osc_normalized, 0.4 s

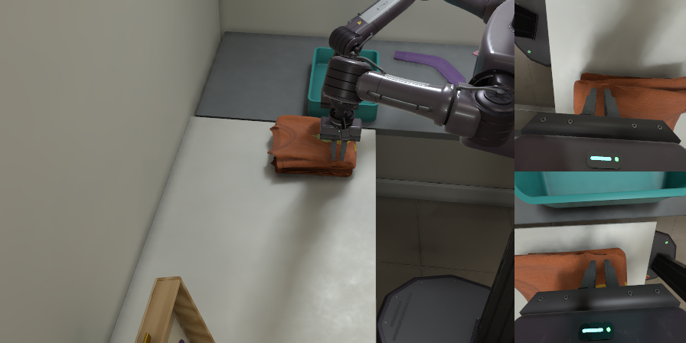R 503 -140 61, 0 0 -100, -94 -34 0, 14. L 451 1 63, 1 0 -100, 94 34 1, 14. Base. Camera 44 1364 1245, 33 -67 -66, -90 -43 -1

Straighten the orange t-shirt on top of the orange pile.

[0.003, -0.001, 0.080, 0.000, 0.000, 0.000, 0.74, 0.011, 0.004, 0.074, -0.009, 0.002, -0.012, 0.70, 0.000, 0.000, 0.000]
